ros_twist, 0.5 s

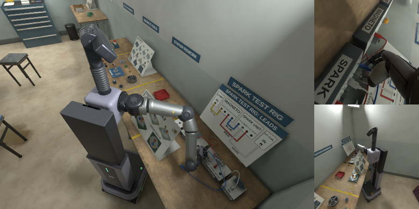R 86 -640 66, 34 -82 -46, 93 36 5, 4, tips 13 26 90, 15 48 91, 6 38 52, -8 37 47. Base. Camera -432 -428 986, 66 19 -73, 30 -95 3

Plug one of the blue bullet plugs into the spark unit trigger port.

twist: {linear: {x: -0.002, y: -0.001, z: 0.024}, angular: {x: 0.00, y: 0.00, z: 0.00}}
gripper: {position: 0.008}
thumb: {thumb_x: 0.001, thumb_y: -0.002, thumb_z: -0.001}
index: {index_x: 0.000, index_y: 0.006, index_z: 0.001}
middle: {middle_x: 0.000, middle_y: 0.000, middle_z: 0.000}
ring: {ring_x: 0.000, ring_y: 0.000, ring_z: 0.000}
cmd_vel: {linear: {x: 0.000, y: 0.000}, angular: {z: 0.000}}
